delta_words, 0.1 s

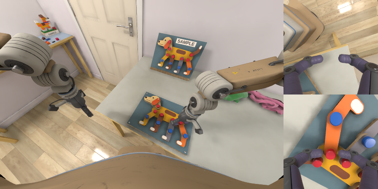R 217 523 182, 0 100 0, -98 0 -18, 31, tips 0 -24 130, 0 23 130. L -269 431 217, 0 100 0, -71 0 70, 31, tips 0 24 130, 0 -23 131. Base. Head 0 53. Camera 554, 0 80 59, 100 0 0

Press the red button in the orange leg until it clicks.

R up 2t500499500i500501500 L right 0 open 1t500500500i500500500 B500500500 E501500
